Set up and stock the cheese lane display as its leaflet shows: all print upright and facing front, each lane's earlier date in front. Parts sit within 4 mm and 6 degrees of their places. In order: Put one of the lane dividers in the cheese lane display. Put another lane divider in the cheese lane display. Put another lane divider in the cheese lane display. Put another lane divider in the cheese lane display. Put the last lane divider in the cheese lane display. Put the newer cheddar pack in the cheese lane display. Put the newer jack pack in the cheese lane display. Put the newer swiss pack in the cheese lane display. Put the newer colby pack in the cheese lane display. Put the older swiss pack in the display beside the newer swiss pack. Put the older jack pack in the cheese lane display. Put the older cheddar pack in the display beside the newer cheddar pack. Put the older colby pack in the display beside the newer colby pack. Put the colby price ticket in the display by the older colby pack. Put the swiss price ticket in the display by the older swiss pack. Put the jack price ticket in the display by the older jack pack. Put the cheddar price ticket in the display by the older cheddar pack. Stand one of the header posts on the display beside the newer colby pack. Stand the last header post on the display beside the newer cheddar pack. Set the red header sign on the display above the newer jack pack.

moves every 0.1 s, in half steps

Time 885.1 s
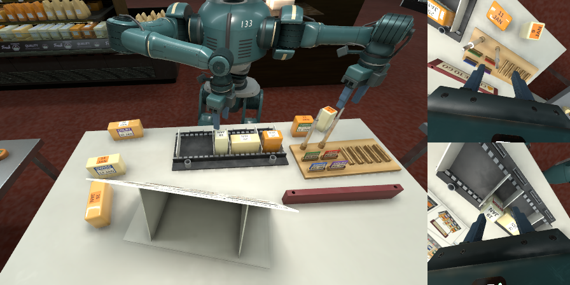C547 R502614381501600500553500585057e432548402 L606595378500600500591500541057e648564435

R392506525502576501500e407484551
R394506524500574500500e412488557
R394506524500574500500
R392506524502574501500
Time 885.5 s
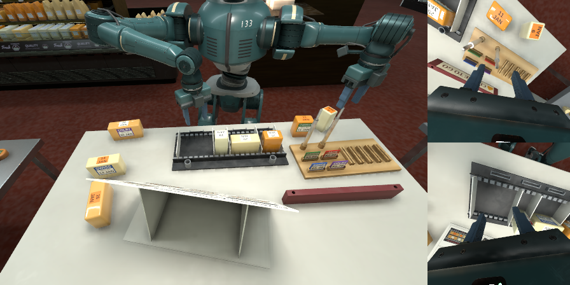C547 R479616386501600500589499545057e413546414 L606595378500600500591500541057e648564435

R392506524502574501500
R394506524501574502500
R394506526501576502500
R394506524500576500500e441506591
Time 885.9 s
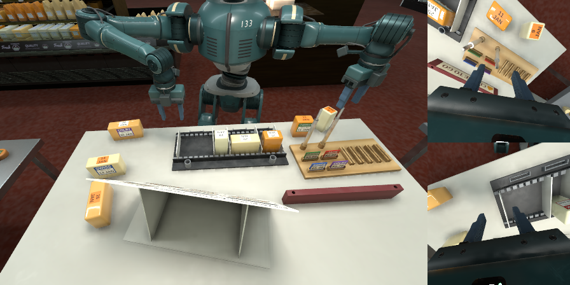C547 R457617391501600500600499492057e397548431 L606595378500600500591500541057e648564435

R392506524500574500500e446512594
R394506524502574501500e455518591
R394506526502574501500
R394506524499574502500
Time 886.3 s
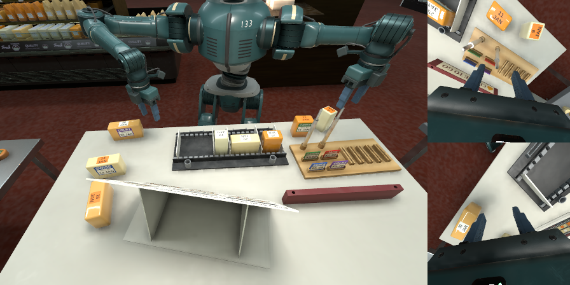C547 R434618395501600500581499441057e387552451 L606595378500600500591500541057e648564435

R392506524499574502500
R392506524502574501500
R394510524502572501500
R401516522502568501500
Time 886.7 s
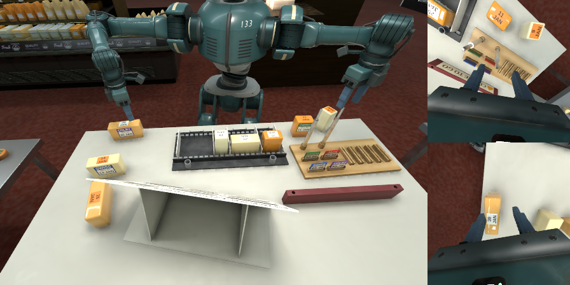C547 R412620400501600500539500408057e383558468 L606595378500600500591500541057e648564435

R421524518499554502500
R451528510499534502500
R477524506500516500500
hold
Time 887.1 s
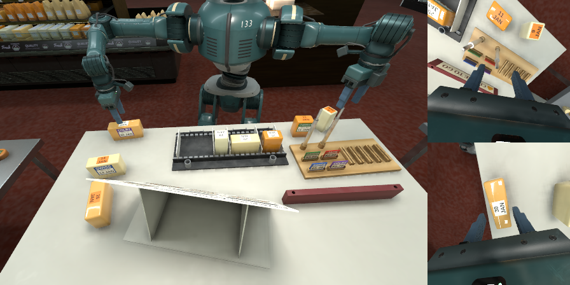C547 R402625402501600500518500402057e383561474 L606595378500600500591500541057e648564435

hold
hold
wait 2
R502500499
hold
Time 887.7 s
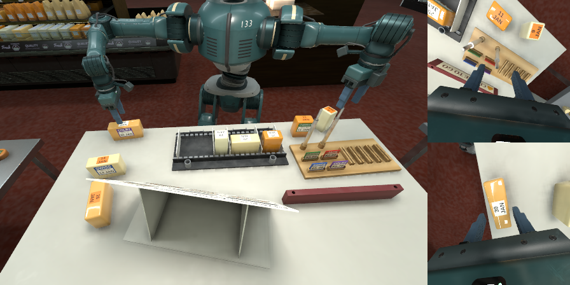C547 R403625402501600500518500402057e383561474 L606595378500600500591500541057e648564435

R501500498
hold
hold
R500510500500502500500
R498524499
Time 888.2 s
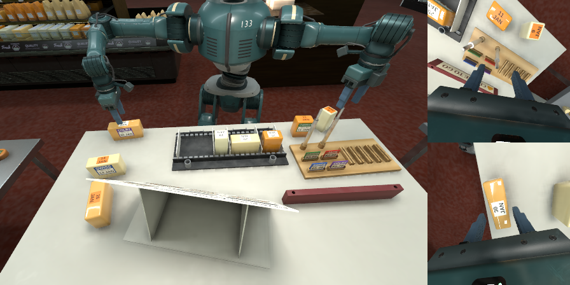C547 R403625402501600500518500402057e383561474 L606595378500600500591500541057e648564435

R498542501
R498552501
R500552500
R500546500499502502500e502500486
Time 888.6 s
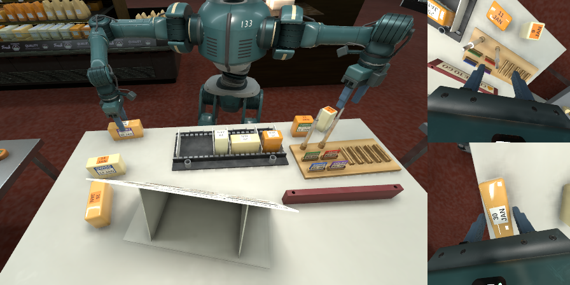C547 R402635402501600500517500402057e382563472 L606595378500600500591500541057e648564435

R500536500e502496488
R500526500
R500514500
hold
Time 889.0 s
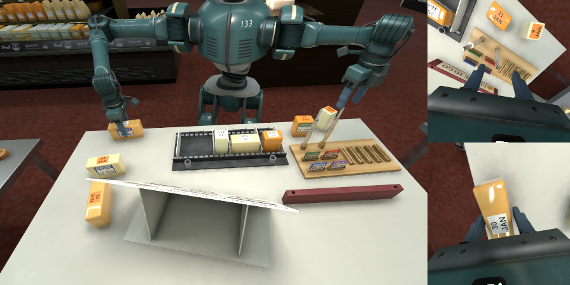C547 R403641402500600500517500401057e383562471 L606595378500600500591500541057e648564435

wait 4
R498502501
hold
hold
hold
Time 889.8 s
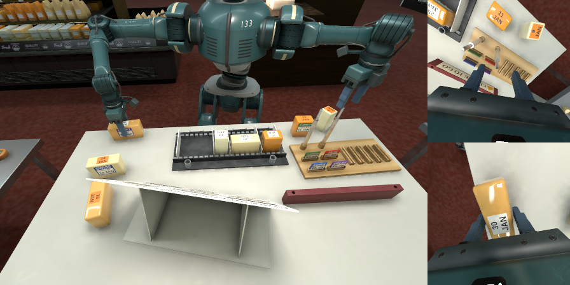C547 R402641402500600500517500401057e382562471 L606595378500600500591500541057e648564435

R500500500500500500496
hold
R500500500500500500496
hold
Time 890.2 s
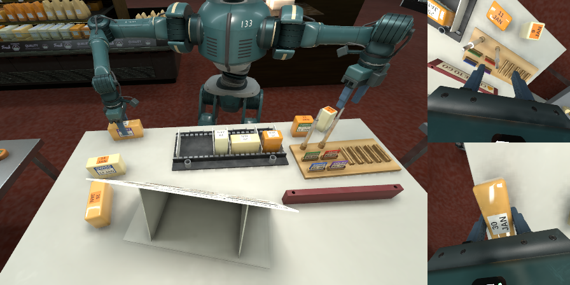C547 R402641402500600500517500401049e382562471 L606595378500600500591500541057e648564435

R500500500500500500496
hold
R500500500500500500496
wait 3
R502490501500498500500
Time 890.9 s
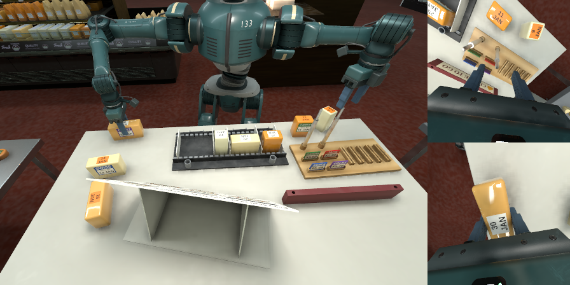C547 R402641402500600500517500401045e382562471 L606595378500600500591500541057e648564435

R502474499
R517454493500482500500
R541440483500454500500
R562438475500432500500
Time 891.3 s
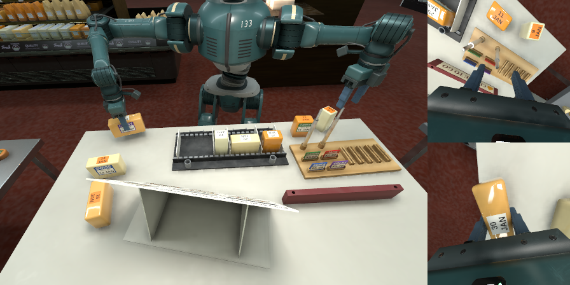C547 R408632400500600500538500407045e383561470 L606595378500600500591500541057e648564435

R571450472500422500500
R574464470500420500500
R573470472500418500500e512472441
R571470472501418498500
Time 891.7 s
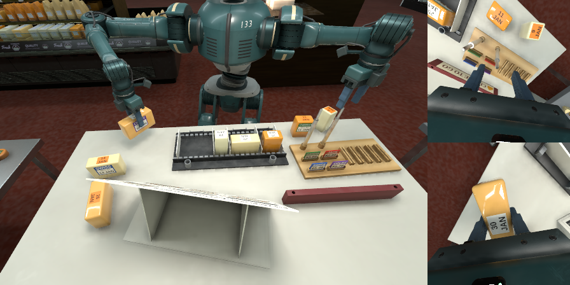C547 R421626395500600500579501438045e384557459 L606595378500600500591500541057e648564435

R571470472500420500500
R573470472498420499500
R573472472498418499500
R571472472501418498500e528476437
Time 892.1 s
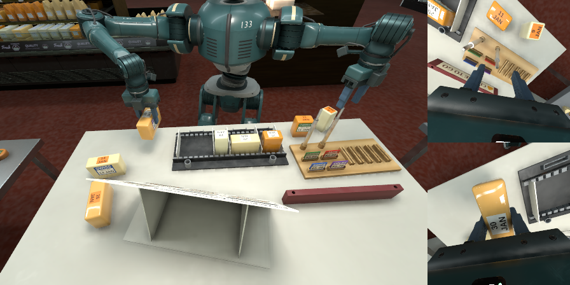C547 R438619389500600500600500501045e388552446 L606595378500600500591500541057e648564435

R571470472500420500500e532474437
R571470472500420500500e536478438
R573472472500418500500e537482440
R573470472500418500500e541484441
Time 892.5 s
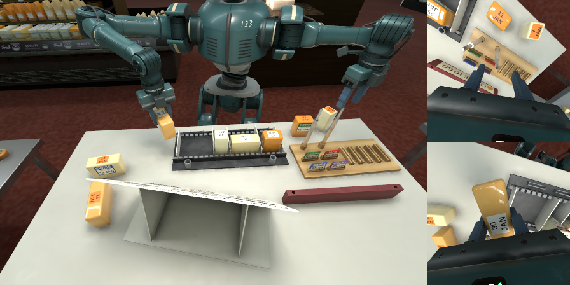C547 R454614383500600500583500556045e396548433 L606595378500600500591500541057e648564435

R573470472500420500500e542486444
R571470472500420500500e545486447
R571470472500418500500e549486448
R571474474500418500500e551490451
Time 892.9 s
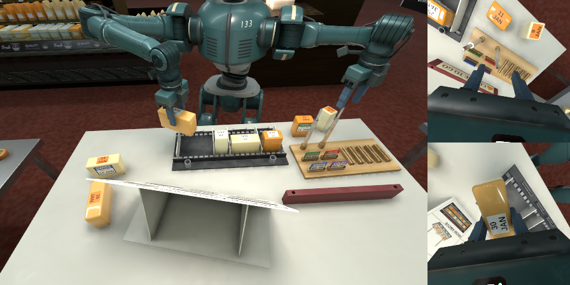C547 R467609378500600500544500590045e406545421 L606595378500600500591500541057e648564435

R571482474500422500500e550498453
R559494478500434500500e543502461
R538510484500456500500e528504475
R519514491500476500500
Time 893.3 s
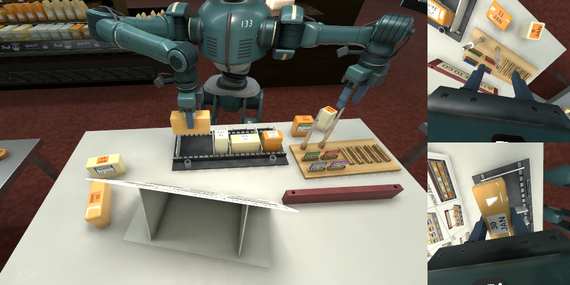C547 R480609373500600500497500600045e415545413 L606595378500600500591500541057e648564435

hold
hold
hold
hold
R502506501499500498500
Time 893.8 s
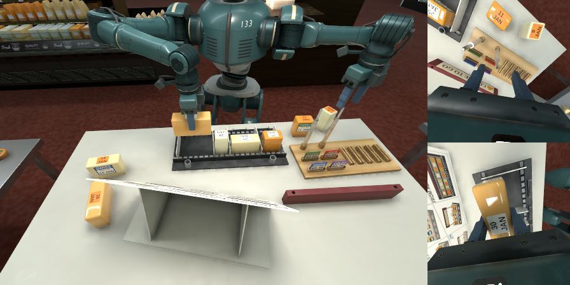C547 R480609373500600500495500600045e416545412 L606595378500600500591500541057e648564435

R504518501
R502536501
R501546498
R500552500
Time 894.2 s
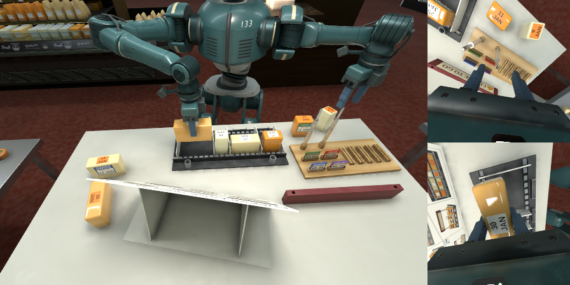C547 R481618373501600500495500600045e416549411 L606595378500600500591500541057e648564435

R500552500
R499554502
R498554499
R498552499
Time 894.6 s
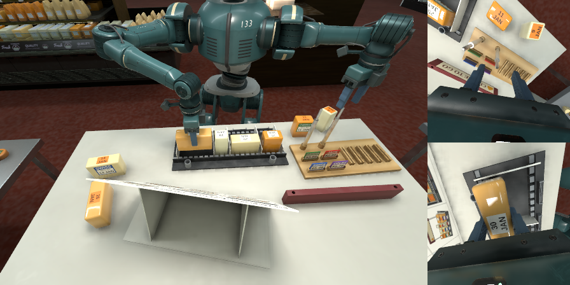C547 R481628373501600500495500600045e416555410 L606595378500600500591500541057e648564435

R500550500
R499542502
R500530500
R500520500
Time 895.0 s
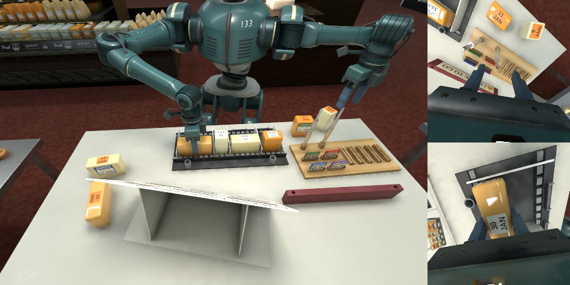C547 R480638373501600500495500600045e417560409 L606595378500600500591500541057e648564435

R500514500
hold
hold
hold
R499506502500500500512
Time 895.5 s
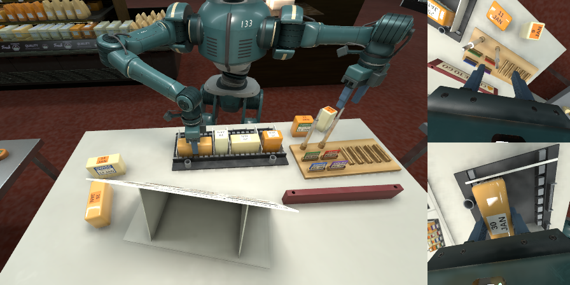C547 R480639373501600500495500600045e417561408 L606595378500600500591500541057e648564435

hold
hold
hold
R500490500
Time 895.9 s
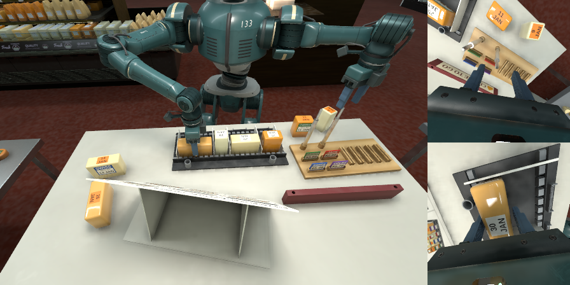C547 R480640373501600500495500600057e417561408 L606595378500600500591500541057e648564435

R500476500
R500458500e499470504
R500446500
R498434499500504500500
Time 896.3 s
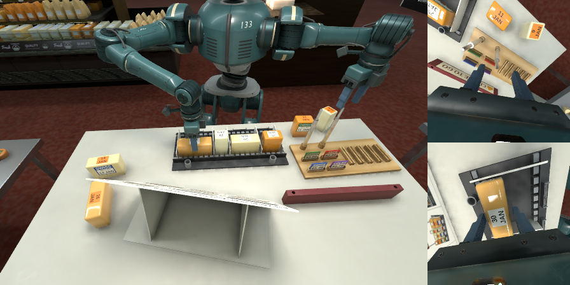C547 R480632373501600500495500600057e417557409 L606595378500600500591500541057e648564435

R494426498500508500500
R477428493500526500500
R452436487500552500500
R434454484500572500500
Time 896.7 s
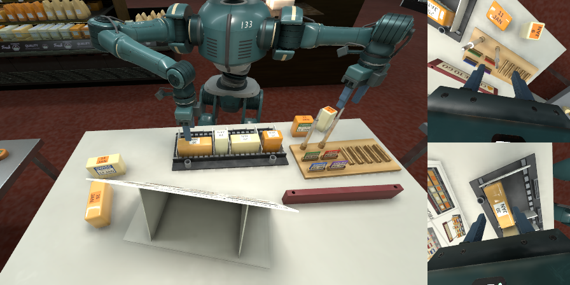C547 R475617372501600499515500599057e413550413 L606595378500600500591500541057e648564435

R427474484502578499500
R426490484502580499500
R426498482500580500500e470496529
R426504482499578502500e475494526
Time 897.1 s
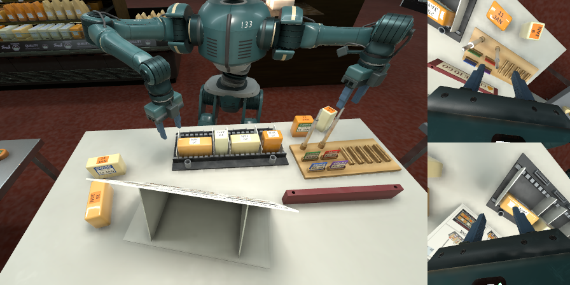C547 R460614368501600500566499575057e406549420 L606595378500600500591500541057e648564435

R426506482499578502500
R426506484500580500500
R426504484500580500500
R426506484500578500500
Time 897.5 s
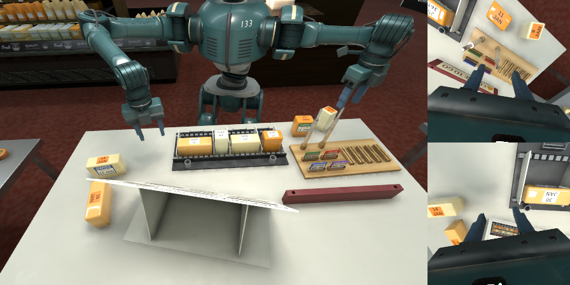C547 R444615364501600500596499527057e401549425 L606595378500600500591500541057e648564435

R428506482500578500500
R428506482500580500500
R428506482500580500500e493498510
R426506484501580502500
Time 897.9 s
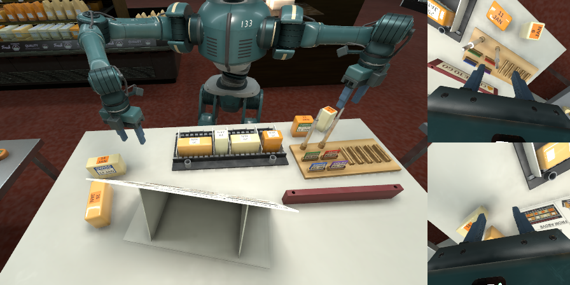C547 R429617360501600500595499469057e398550428 L606595378500600500591500541057e648564435

R426504482499578502500
R428506482500578500500
R426506484500578500500
R427510484499578502500
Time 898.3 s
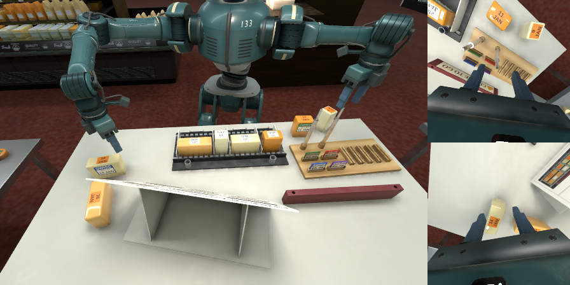C547 R414618356501600500563500423057e398551429 L606595378500600500591500541057e648564435

R430516483499576502500
R441522486500562500500
R461526490500540500500
R483524495499520502500
